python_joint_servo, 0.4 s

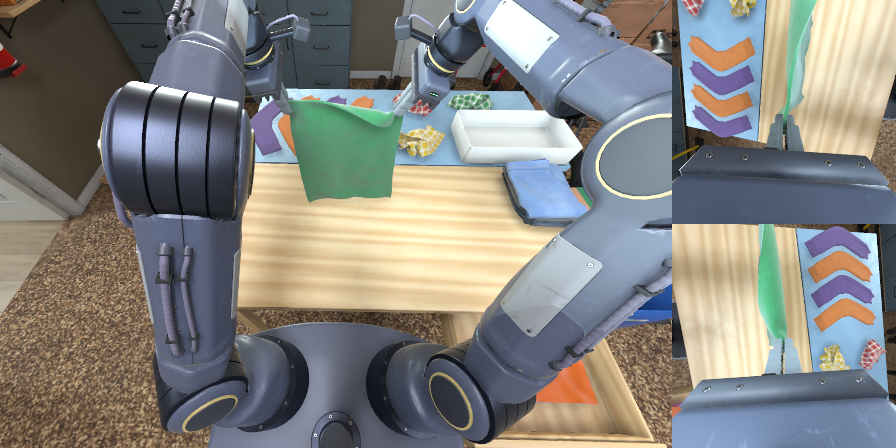R joints -21 26 -11 68 3 71 -82, 563 -119 1182, 26 34 -90, 96 -4 26, 3. L joints -52 41 -70 66 33 80 -100, 563 126 1182, 26 -21 -94, -97 -3 -25, 3. Torso joints 528. Base. Camera 43 2 1528, 54 2 -84, 3 -100 0
right.servo_j([-0.370, 0.448, -0.195, 1.195, 0.045, 1.246, -1.426])
right.gripper.move(0.003)
left.servo_j([-0.915, 0.717, -1.228, 1.158, 0.578, 1.395, -1.746])
left.gripper.move(0.003)
torso.move(0.528)
base.move(0.000, 0.000, 0.000)

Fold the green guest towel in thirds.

right.servo_j([-0.370, 0.447, -0.195, 1.196, 0.044, 1.245, -1.426])
right.gripper.move(0.000)
left.servo_j([-0.915, 0.716, -1.228, 1.160, 0.579, 1.393, -1.747])
left.gripper.move(0.004)
